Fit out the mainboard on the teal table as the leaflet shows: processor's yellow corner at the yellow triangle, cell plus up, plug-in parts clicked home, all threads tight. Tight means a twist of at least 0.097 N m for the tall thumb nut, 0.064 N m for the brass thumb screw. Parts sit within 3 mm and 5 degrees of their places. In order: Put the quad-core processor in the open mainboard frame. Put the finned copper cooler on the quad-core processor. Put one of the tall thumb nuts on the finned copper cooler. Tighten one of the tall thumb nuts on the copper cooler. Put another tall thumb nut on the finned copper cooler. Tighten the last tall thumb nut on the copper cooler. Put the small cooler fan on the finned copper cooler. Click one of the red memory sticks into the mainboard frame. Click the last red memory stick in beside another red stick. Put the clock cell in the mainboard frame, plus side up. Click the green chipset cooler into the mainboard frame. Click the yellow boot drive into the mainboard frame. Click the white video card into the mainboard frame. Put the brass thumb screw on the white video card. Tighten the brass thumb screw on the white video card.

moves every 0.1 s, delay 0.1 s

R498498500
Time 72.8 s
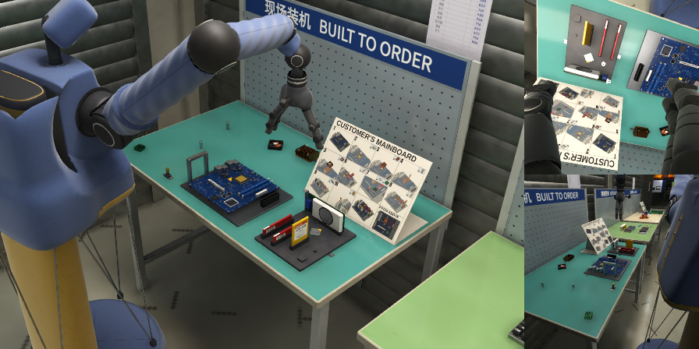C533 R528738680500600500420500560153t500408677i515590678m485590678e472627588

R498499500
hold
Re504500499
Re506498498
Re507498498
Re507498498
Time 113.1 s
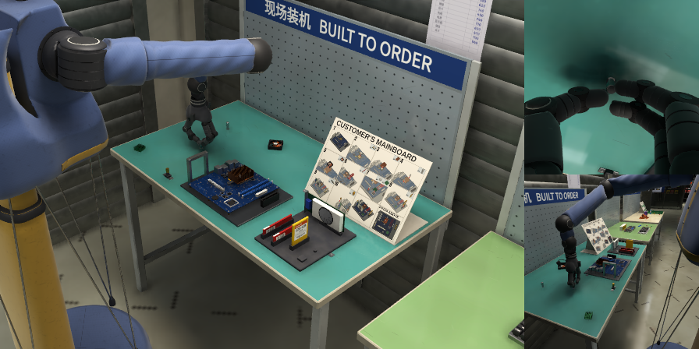C533 R440817807500600500588500452004t500485659i515513661m485508659e494688724

R512471468500494500500
R518473456500492500500
R521474449499491500500
R522478445499491500500
R522481445499491500500e522483447
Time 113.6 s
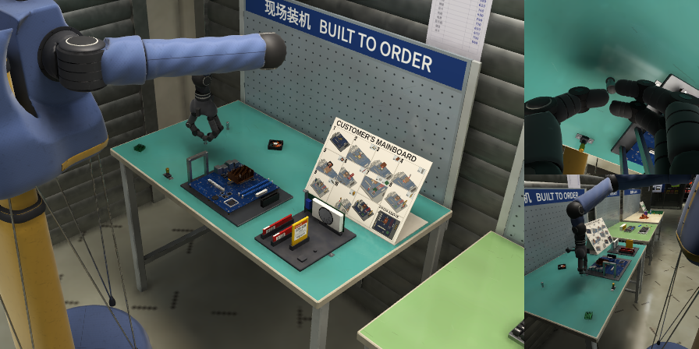C533 R448802789500600501593500462004t500485659i515513661m485508659e506677706

R523485444499491500500i500494497e520484444
R523487444499490500500e518486441
R523491443499490500500e515490439
R524493443499490500500
R524499444499491500500
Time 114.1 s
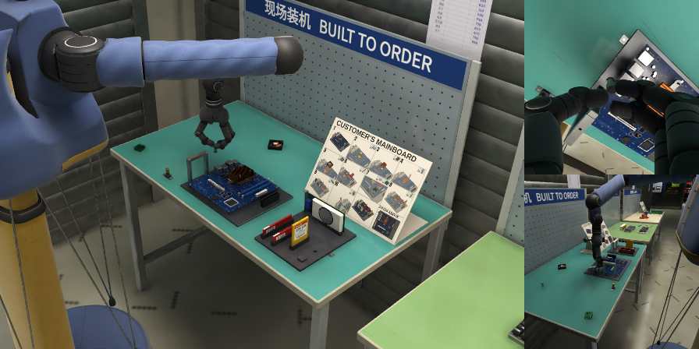C533 R460795759500600502598500479004t500485659i515513661m485508659e516669675

R522505446499491500500
R518512455499492500500
R513517466499494500500e500507463
R507519479e499507480
R503517491500499499500
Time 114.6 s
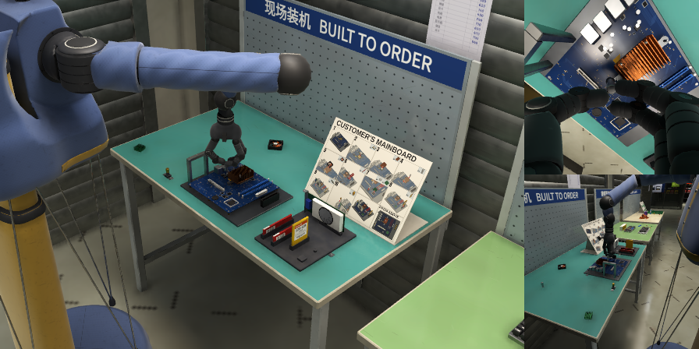C533 R471800733499600501600501495004t500485659i515513661m485508659e518670646

R500510497
hold
R499498499500500500500
hold
R499499500
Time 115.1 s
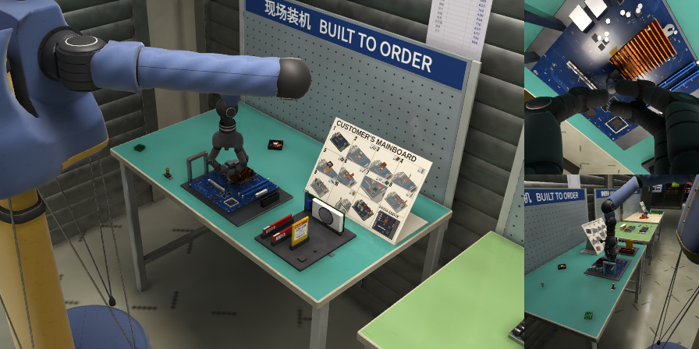C533 R473805730500600501600500496004t500485659i515513661m485508659e518672644

R500500501
R501502501
R501503500
R500504499
R499504500
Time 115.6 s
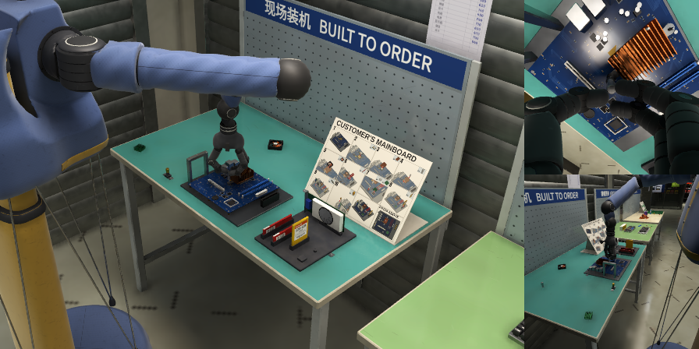C533 R473806730500600501600500496004t500485659i515513661m485508659e518673644

R499503500
R499503500
R498503500
R498504500
R498504500
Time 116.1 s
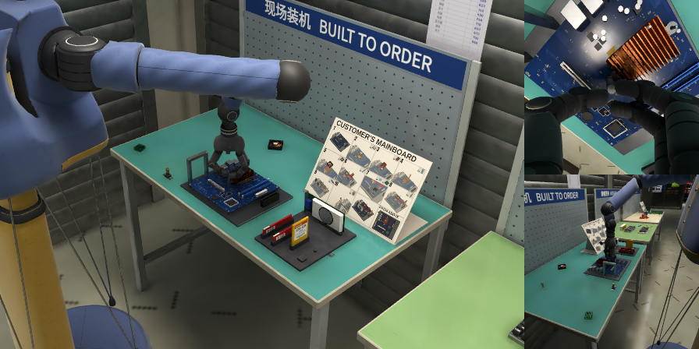C533 R474809730500600501600500496004t500485659i515513661m485508659e518674644

R498503500
R500498500
hold
hold
hold
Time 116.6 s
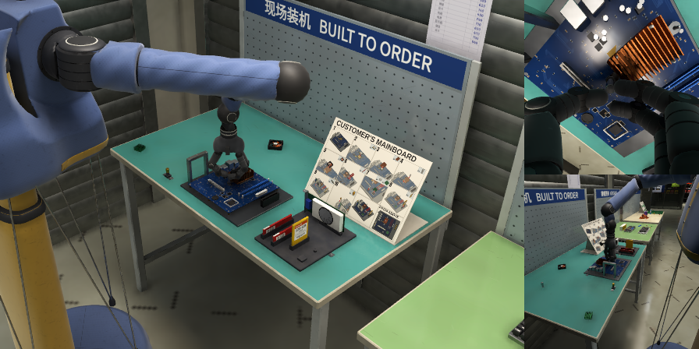C533 R473810730500600501600500496004t500484659i515512661m485508659e518675644

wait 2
R498498500500512499500i500495497m500499499
R497498500499525499500t500506497i500494497m500498499
R497498500499536500500
R496498501500544500500e500505496
R496499501500547500500e499505499
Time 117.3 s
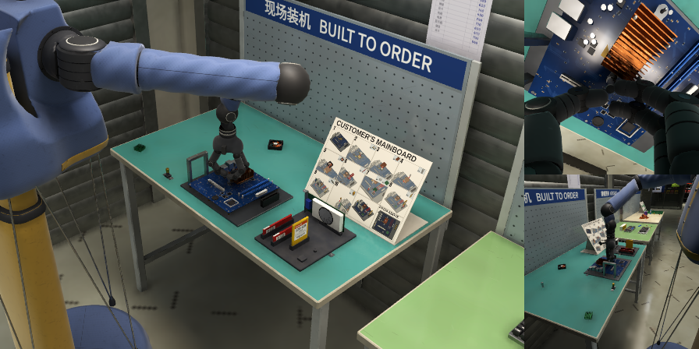C533 R473810730500600500594500465003t500484660i515512661m485507658e518677645

R497499502500548500500e499506499
R497499502500548500500
R498499502500548500500
R499499502499548501500e499506499
R499499502499548501500
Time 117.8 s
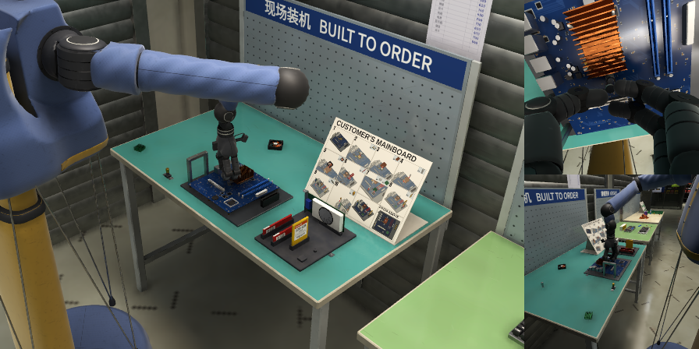C533 R471810731500600500532500405003t500484660i515512661m485506658e518680645

R500499502500549500500
R501499502500548500500e499505497
R501499501499549500500
R502499501499550500500
R502499500499551500500
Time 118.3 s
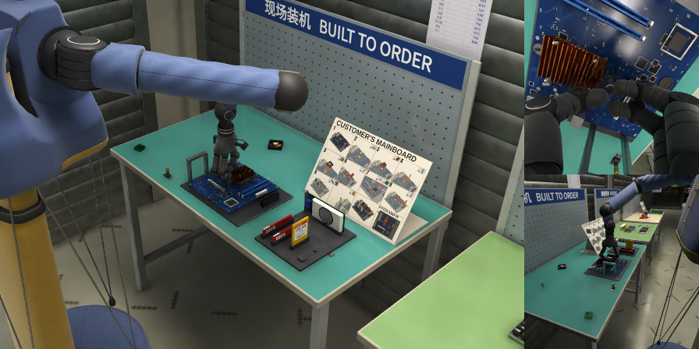C533 R471810733500600500447500415003t500484660i515512661m485506658e517683645

R502499500500550500500e499505495
R502499499500550500500
R502499498500550501500
R502499498499550501500e499505493
R502499497499551500500
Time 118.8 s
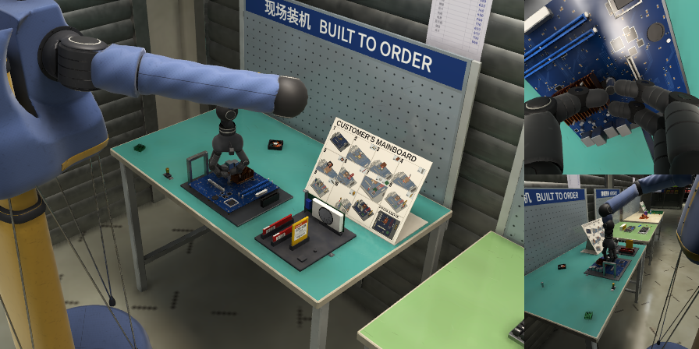C533 R472809734500600501400500492003t500484660i515512661m485506658e517686643

R502499498499550500500
R501499498500550500500e499504493
R501499498500549500500
R501499498500550500500
R502499498500550501500e498505493
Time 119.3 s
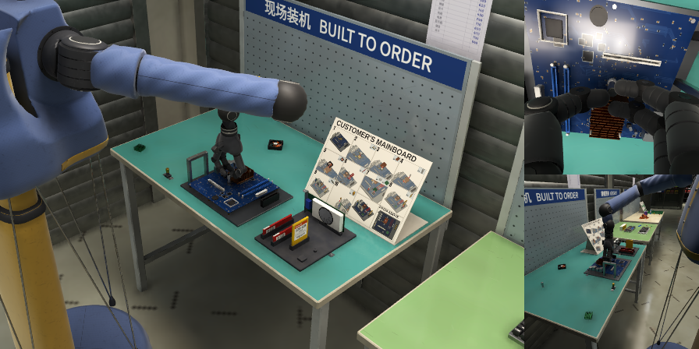C533 R474810733500600500434500575001t500486659i515512661m485506658e516688641

R502499498500549501500
R502499498500549500500
R501499497499548500500e499504494
R501499497499547500500
R501498497500547500500
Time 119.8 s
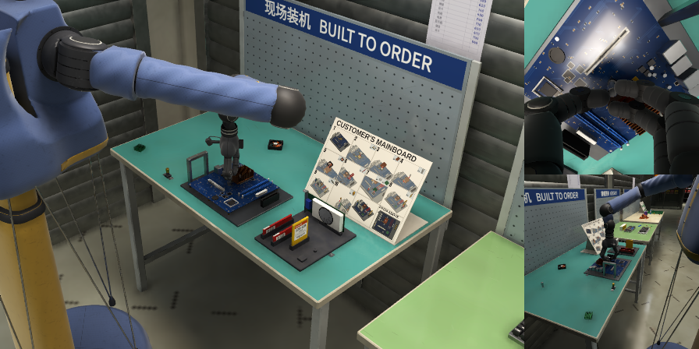C533 R474810732500600500519500598001t500486659i515513661m485506658e516691638

R501497496500543500500e499501492
R501497496500535500500
R501497497499522500500
hold
hold
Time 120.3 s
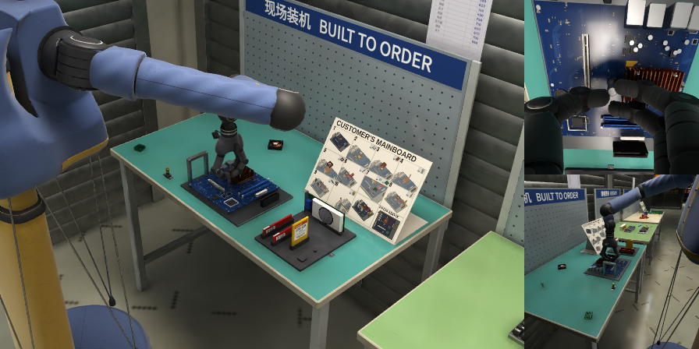C533 R473809731500600500577500564002t500486659i515513661m485506658e515692637

R499498500500500500500
hold
Rt500505498i500492495m500499500
hold
R498498500500500500500
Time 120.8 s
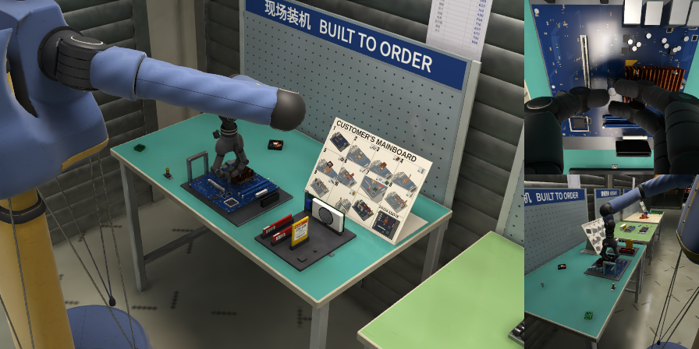C533 R473809731500600500578500563001t500486659i515513661m485506658e515692638

hold
hold
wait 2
R500498499500494499500t500502499i500495497
R502498498500486499500t500501500i500499500
R502498498500475499500t500499500i500502500m500502500
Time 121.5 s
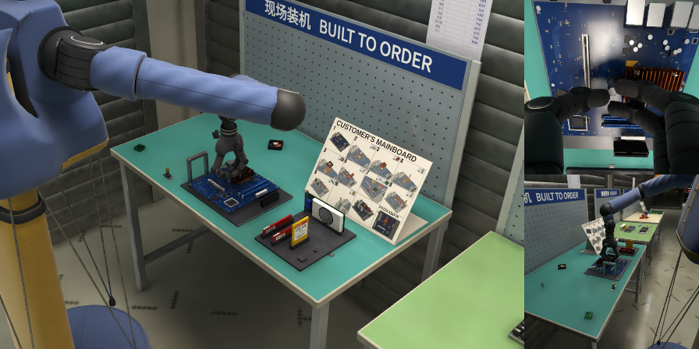C533 R473809731500600500574500567001t500486660i515513662m485506658e515692638

R502498499500465500500t500497500i500503500m500503500
R501499501500457500500t500495499i500504499m500505500e501496499
R500499503501453499500t500495499i500505499m500509500
R499498504501452499500i500503499m500508501e501494503
R498498503500451499500t500499500m500506502e502493503
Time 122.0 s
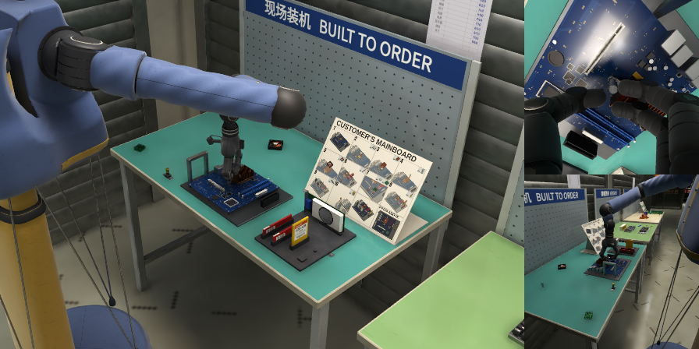C533 R475809732500600501511499599012t500481659i515518661m485512658e516691638

R498498503500450500500i500499500m500503502
R497499503500451500500i500499500m500502501
R497499503500452499500e501497504
R496499502500451499500i500500499
R496498502500451500500e501495504
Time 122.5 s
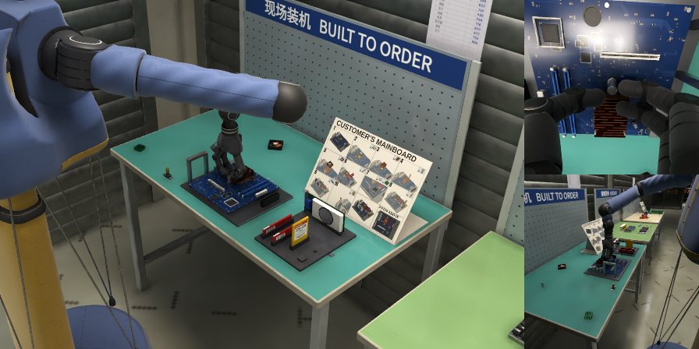C533 R474809733500600500428500569015t500480659i515518661m485517660e516688641

R495498501500451500500e502493502
R495498500501452499500e501494501
R495499500501452499500e501495500
R495499499500451500500
R496499499500450500500
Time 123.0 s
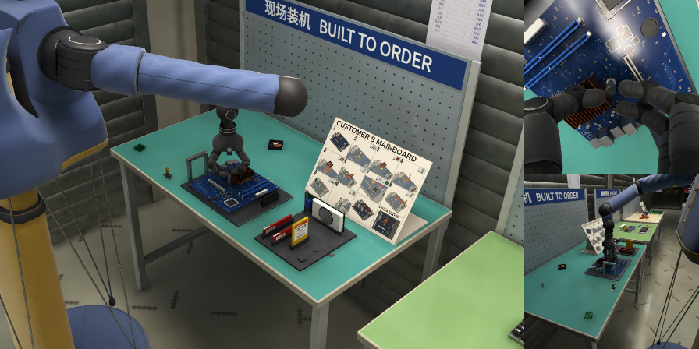C533 R472809734500600500401500486015t500480659i515518660m485517660e517685644

R496498499500451499500
R496498498500452499500e501495501
R496499497500451500500e501493501
R497499497501451500500e500494498
R498499497501451500500
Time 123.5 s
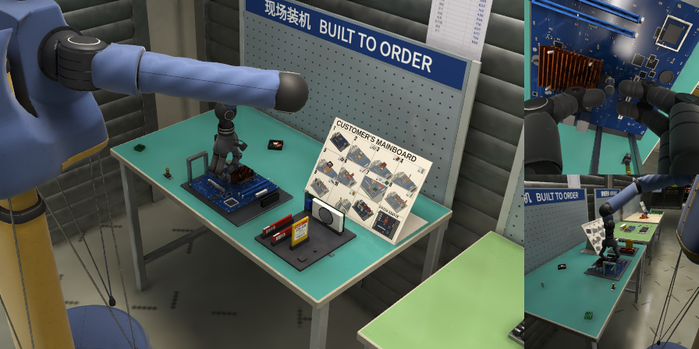C533 R471809733500600499451499413015t500480659i515518660m485517660e517683645

R499499496500451499500
R499499496500452499500e501494498
R499498497501452500500e500493497
R499498497501453500500
R500498497500453500500
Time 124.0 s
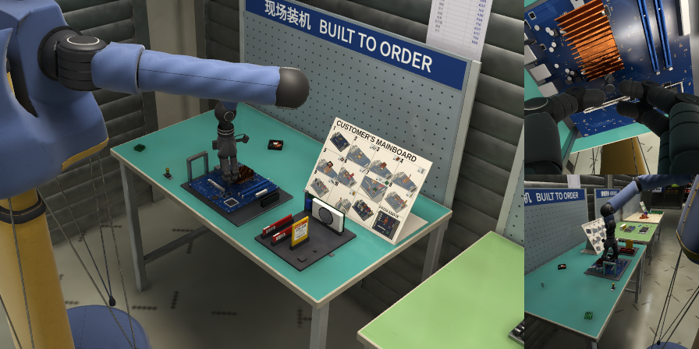C533 R471809731500600500538500407015t500480659i515518660m485517660e518680645

R501499497500453499500e501493498
R502499499500453499500
R502499499501453500500
R501499499500455500500
R501498499500460499500
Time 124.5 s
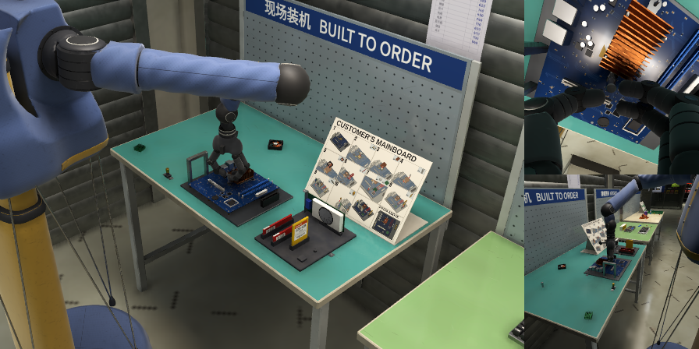C533 R472810730500600500595500470015t500480659i515518660m485517660e518677645

R501498500500469500500e500496500
R500499500500483500500
hold
hold
Rt500501499m500499500
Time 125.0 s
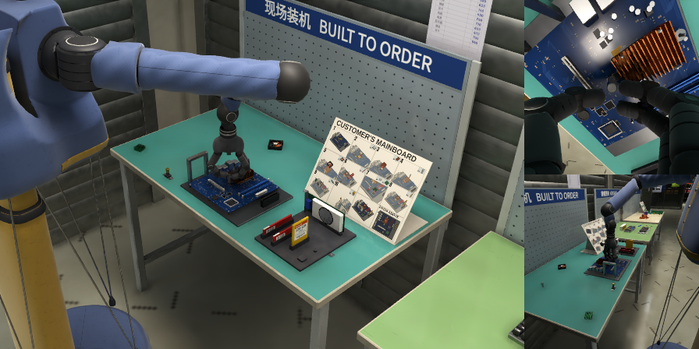C533 R473810730500600500600500507015t500480659i515518660m485517660e518675645

R498499501500502500500t500506499i500495500m500495500
R498499501501503500500t500505500
R499499500501503500500t500504500m500495500
R499498500t500503500i500495500m500495500
Rt500499500i500501500m500495500
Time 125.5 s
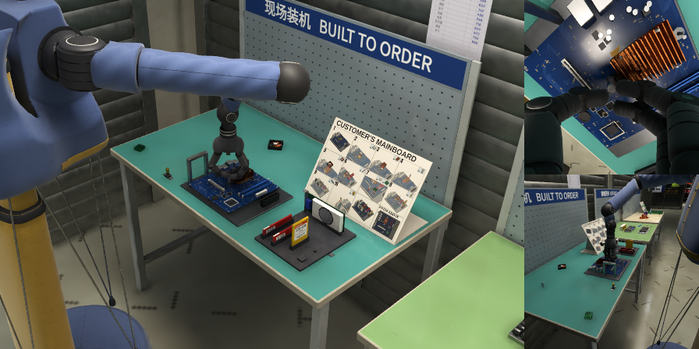C533 R473810730500600501600500503006t500485659i515514660m485512660e518675644

Ri500499500m500498500
Rt500502498i500498498m500500499
R498499500500503500500t500505497i500495498m500498498
R497499500500515500500t500507497i500494497m500496498
R497499500499529500500e500504499
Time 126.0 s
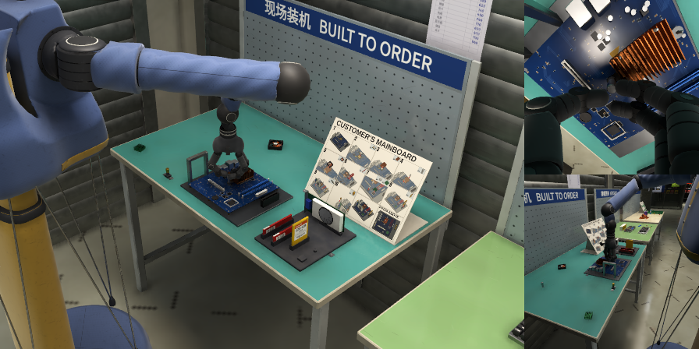C533 R473810730500600501600500499004t500485658i515514660m485508659e518676644

R496499500499539500500i500493497
R496499501500544500500e499506498
R496499501500548500500e500505496
R497499501500548501500e499505497
R497499502499548501500
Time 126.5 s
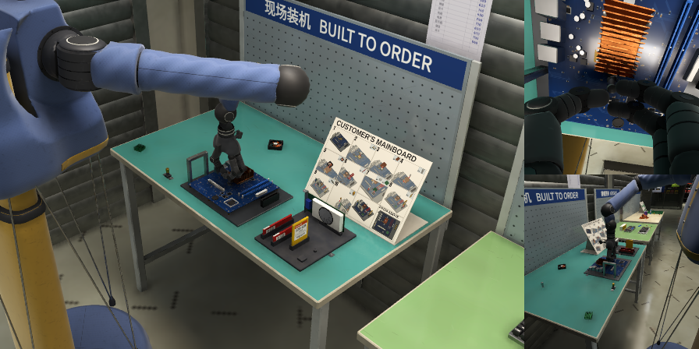C533 R471809731500600501570500429002t500486659i515514661m485505658e518678645

R498499502499547500500
R498499502500548500500
R499499502500548500500e499506498
R499499502499548500500
R500499502499548500500
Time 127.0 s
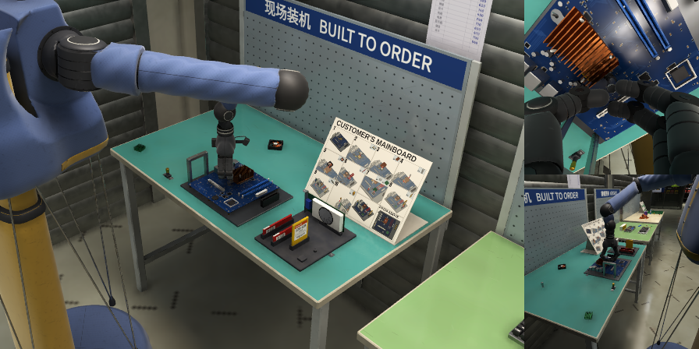C533 R471809733500600500490500401002t500485659i515514661m485505658e518681645

R500499502500548500500e499505498
R501499501500548500500
R501499500500548501500
R502499500499550501500
R502499499499550501500e499505496
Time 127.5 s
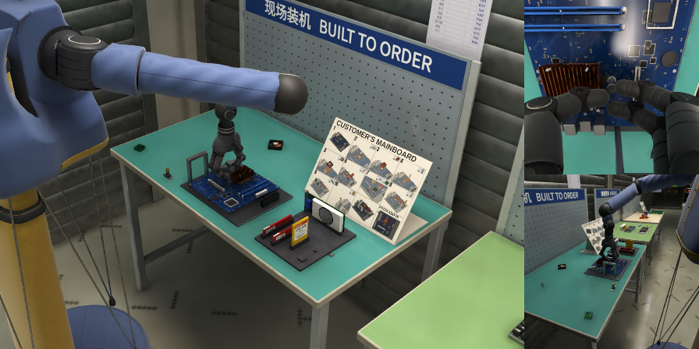C533 R472809734500600500416500446002t500485659i515514661m485505658e517684645

R502499499499550500500
R502499498500550500500
R501499498500550500500e499504493
R501499497499550500500
R501499497499550501500
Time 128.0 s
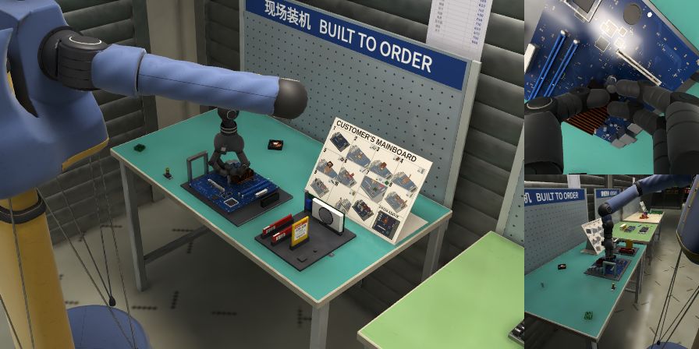C533 R474809734500600500406500535002t500486659i515514661m485505658e517687643

R500499496500550501500e498506491
R500499496500549500500e499504491
R499499496500549500500e499504491
R499499496499550501500e499504492
R498499496499549501500
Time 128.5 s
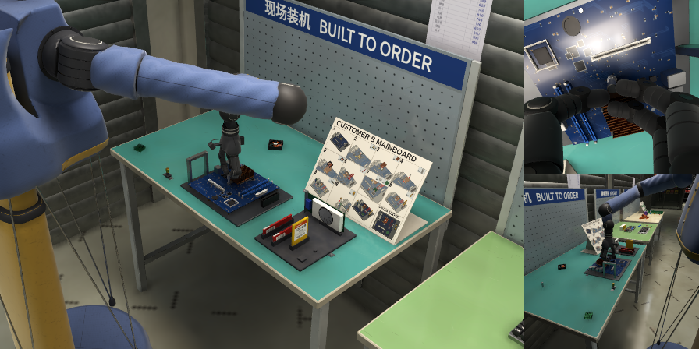C533 R475809733500600500472500596002t500486659i515514661m485505658e516689640

R498499496500548500500
R497499496500548500500
R497499497500547500500e499503494
R497499498499543500500
R497499498499536500500
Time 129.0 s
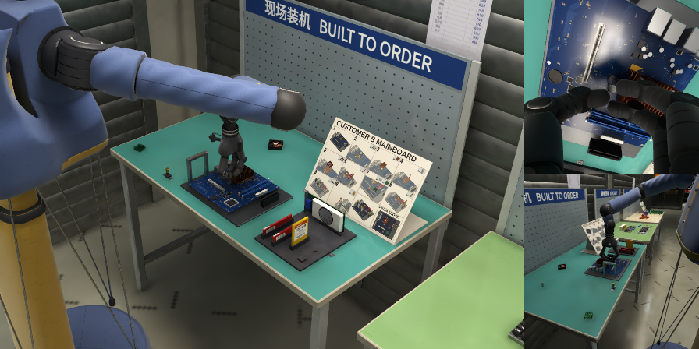C533 R475810731500600500557500582001t500486659i515514661m485505658e515692637

R498499499500523500500
R498499500500510500500
hold
hold
R499499501500494500500t500504498i500495498
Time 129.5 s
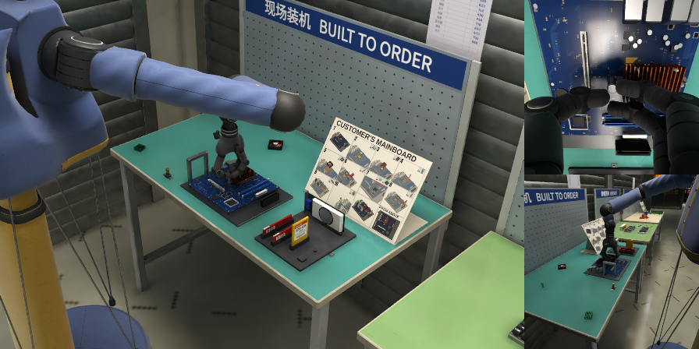C533 R474810731500600500578500563001t500486659i515514661m485505658e515693637

R499499501500486500500t500501500i500499500
R500499502500475500500t500499500i500501500m500501500
R500499502501465500500t500497500i500503500m500503500e501494499
R500499503501457500500t500496500i500504500m500504500
R499498503500453499500t500495500i500505500m500509501
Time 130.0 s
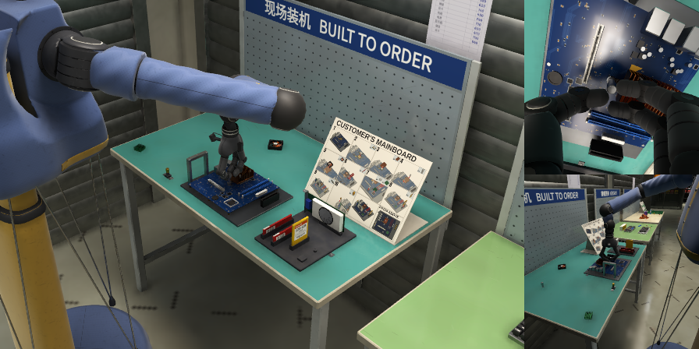C533 R475810731499600500544500590005t500484659i515516661m485507658e515692637

R499498503500452499500t500497499i500502499m500509501
R498499503500452499500i500500499m500507501e501496505
R497499503500451500500m500504501
R497498503500451500500m500502501
R497498503501451500500e501494503
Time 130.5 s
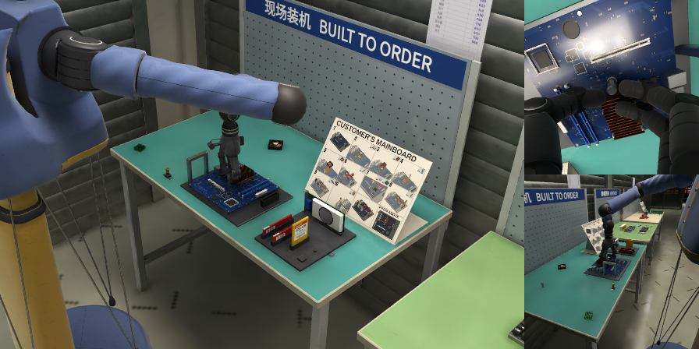C533 R474810733499600500457500590015t500481658i515518660m485516659e516690641

R496499502501451499500
R496499501500451499500
R496498501500452499500
R495498500500452500500e501494503
R495499499500451500500e501494502
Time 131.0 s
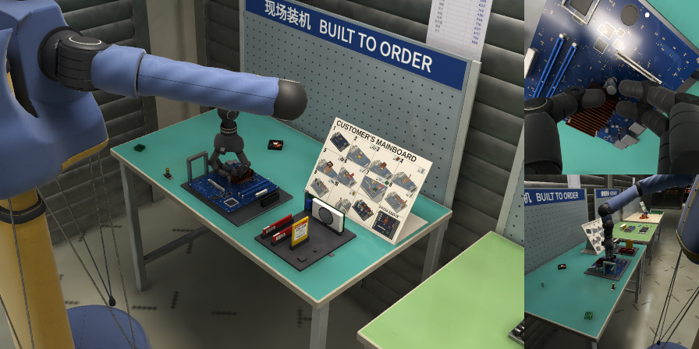C533 R473810734500600500402500522015t500480658i515518660m485517660e517688643

R495498500501451499500e501493501
R495499499501451499500
R496498498500451500500
R496499497500451500500
R496499498500451499500e502493499
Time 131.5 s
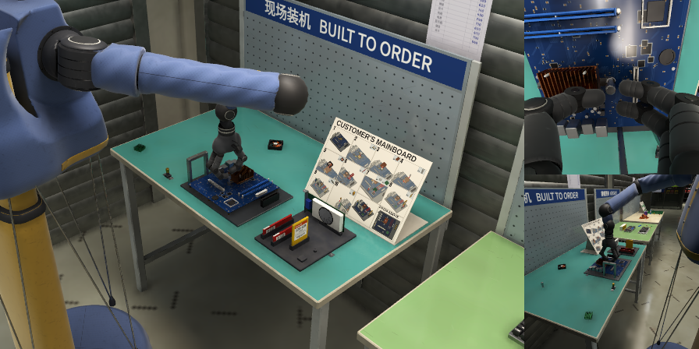C533 R471810733500600500423500436015t500480658i515518660m485517660e517684645

R497499497500452499500
R498498498500452500500
R498498496500451500500
R499498496501451500500e500495495
R500499497501452500500e501492495
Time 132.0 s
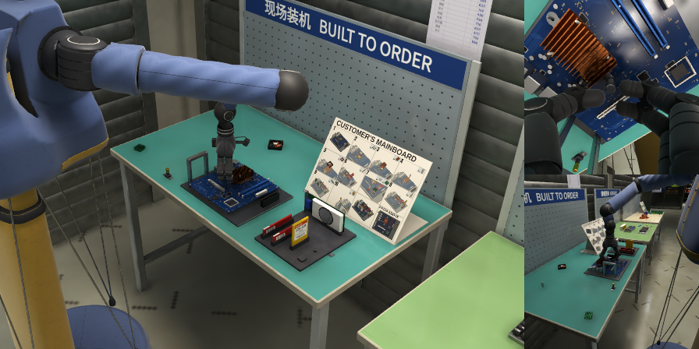C533 R471810732500600500504500400015t500480658i515518660m485517660e517682645

R500499497501453499500
R500498498501453499500
R500499497500453500500
R501498498500453500500e501492497
R502498499500453499500
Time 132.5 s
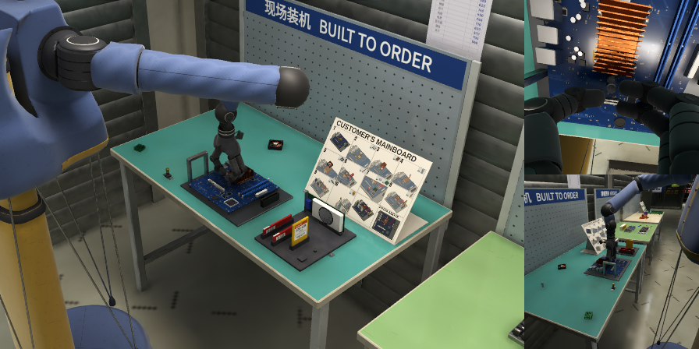C533 R472810730500600500579500439015t500480658i515518660m485517660e518679644

R502498500500454499500
R501499499500461500500
R501499500500469500500
R500499500500483500500
hold
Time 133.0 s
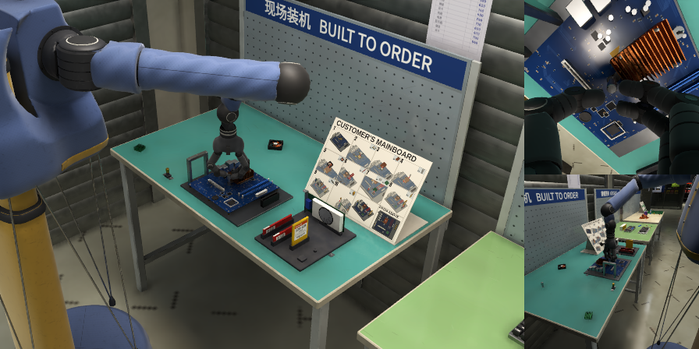C533 R473810730500600500600500505015t500480658i515518660m485517660e518676645

hold
Rt500501500i500499499
R499499499500502500500t500505500i500495499m500496500e500499498
R499499498500503499500i500495500e501497497
Rt500504500i500495500m500495500
R498498501501501500500t500504500i500496500m500495500
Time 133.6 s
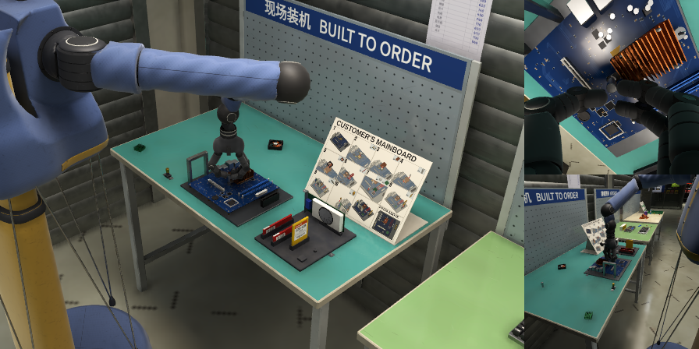C533 R473810730500600500600500504008t500484658i515515660m485515660e518675645

Ri500495500m500495500
Rt500498500i500499500m500495500
R499499500500501500500t500500499m500500499
R498500500499504500500t500503498i500497498m500500499
R497499500499515500500t500505497i500495497m500499498
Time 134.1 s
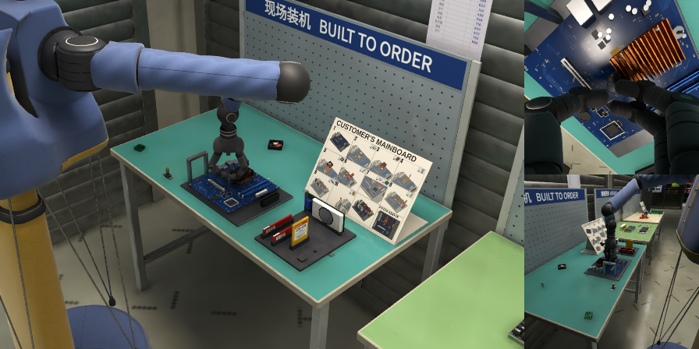C533 R473810730500600501600500503004t500485658i515513661m485508660e518675644

R496499501500528500500m500498499
R496499501500539500500t500505497m500498499
R496499501500545500500e499506499
R497499502499548500500t500506497i500494497m500498499e500504500
R497499502499548500500m500499500
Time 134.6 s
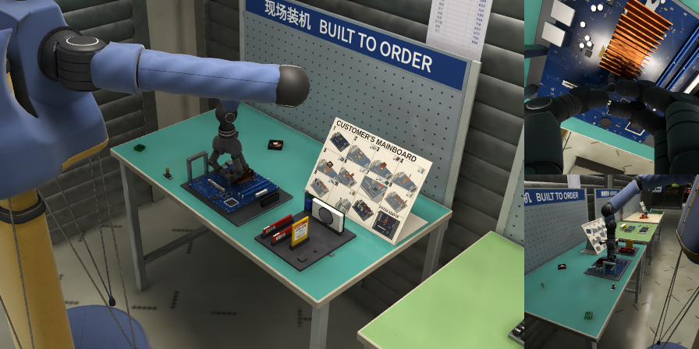C533 R472810730500600501587500450002t500486658i515513660m485507658e518678644

R498499502500548500500
R499499502500548500500
R500499502499548500500e500504500
R500499502499548500500
R501499502499548500500
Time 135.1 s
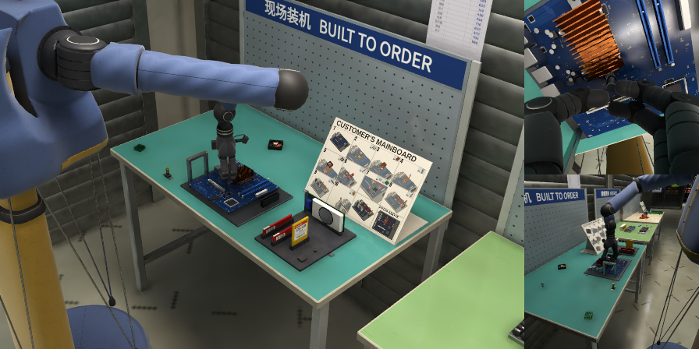C533 R470810732500600500516500401002t500485659i515513660m485506658e518681645

R502499501500548500500
R503499501500548500500e499504497
R503499500499548500500
R503499499499549501500
R503499499499550501500
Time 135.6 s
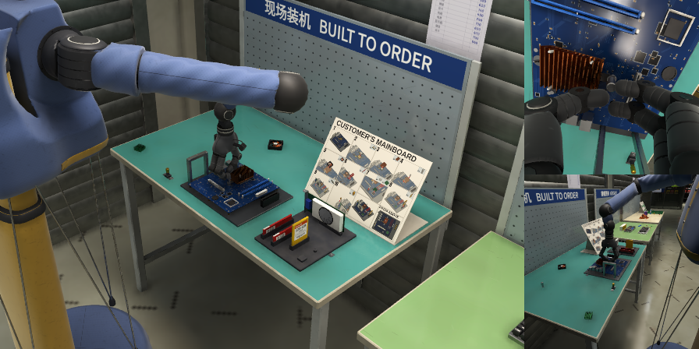C533 R471810734500600500434500425002t500485659i515513660m485506658e517684646

R504499497499550500500e499505494
R503499497499551500500e499504495
R503499497499550500500
R502499496500550500500e499504491
R502499495500551500500
